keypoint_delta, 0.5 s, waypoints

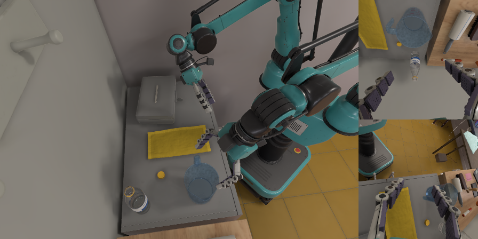R 85 610 506, 47 73 -49, -28 -41 -87, 70. L 53 554 225, -48 87 -13, 41 9 -91, 116. Camera 868, -5 81 58, 100 6 0

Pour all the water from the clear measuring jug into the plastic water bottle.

R470570490525453433470463470 L423550484449471491476474502
